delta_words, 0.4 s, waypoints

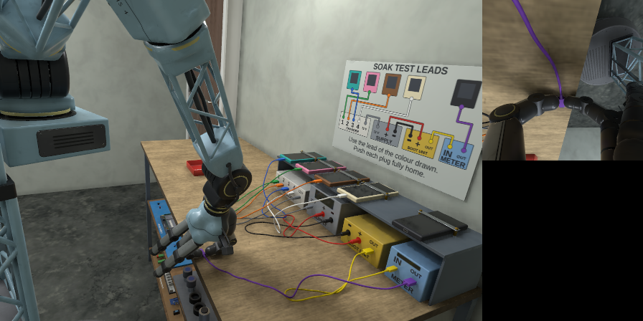R -67 485 661, -19 94 29, -90 -5 -43, 6, tips 0 -18 157, 30 116 164, 0 12 159, -30 116 164. Base. Camera 489, 2 32 95, 100 -7 0

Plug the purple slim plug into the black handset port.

R right 4 up 15 near 11 tipaway 0 close 6t500502500i500498502m500496499r500495504 B500500500
